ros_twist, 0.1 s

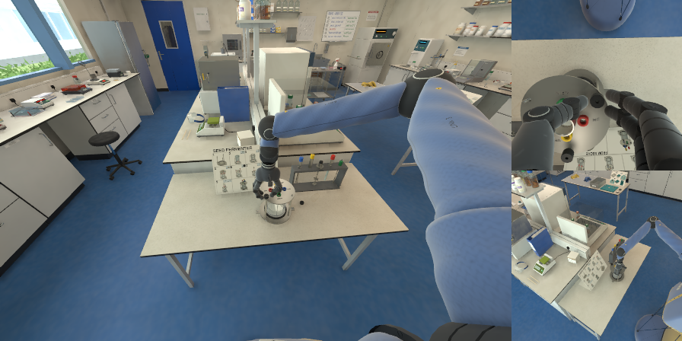R 706 -136 1006, 0 0 -100, 10 99 0, 29, tips 0 -26 177, 15 24 178, -15 25 178. Base. Camera 142 -16 1647, 76 -9 -65, -12 -99 0

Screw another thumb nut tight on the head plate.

twist: {linear: {x: 0.000, y: 0.000, z: 0.000}, angular: {x: 0.00, y: 0.00, z: 1.77}}
gripper: {position: 0.028}
thumb: {thumb_x: 0.000, thumb_y: 0.000, thumb_z: 0.000}
index: {index_x: 0.000, index_y: 0.000, index_z: 0.000}
middle: {middle_x: 0.000, middle_y: 0.000, middle_z: 0.000}
cmd_vel: {linear: {x: 0.000, y: 0.000}, angular: {z: 0.00}}
